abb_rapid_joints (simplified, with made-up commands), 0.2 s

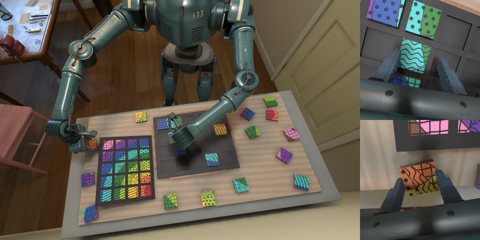R joints 90 29 -109 35 -74 80 -113, 628 -356 65, 0 0 -100, 89 46 0, 53. L joints 82 11 -89 55 -74 95 -114, 506 47 64, -38 -15 -91, -38 93 1, 63. Torso joints 463. Base. Camera 766 125 820, -40 -11 -91, -18 98 -4
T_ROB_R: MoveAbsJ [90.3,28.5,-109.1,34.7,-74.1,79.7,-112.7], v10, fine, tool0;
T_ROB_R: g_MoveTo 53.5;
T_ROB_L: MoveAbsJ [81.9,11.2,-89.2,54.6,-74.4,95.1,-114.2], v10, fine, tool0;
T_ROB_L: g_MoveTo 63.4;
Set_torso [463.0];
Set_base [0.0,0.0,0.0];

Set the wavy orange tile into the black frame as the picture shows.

T_ROB_R: MoveAbsJ [93.3,29.6,-108.9,37.1,-74.4,82.2,-111.5], v150, fine, tool0;
T_ROB_R: g_MoveTo 48.5;
T_ROB_L: MoveAbsJ [81.3,18.5,-87.7,58.5,-73.1,92.9,-107.2], v200, fine, tool0;
T_ROB_L: g_MoveTo 64.2;
Set_base [0.1,-0.2,0.0];
